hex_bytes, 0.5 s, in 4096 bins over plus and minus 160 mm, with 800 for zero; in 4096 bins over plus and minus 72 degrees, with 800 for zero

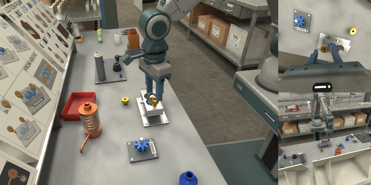R 36 376 531, 1 100 0, -50 0 87, 46. Base. Camera 1296, -2 57 82, 100 4 0

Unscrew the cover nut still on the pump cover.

8017FE81D7FC7F48FA944800800800
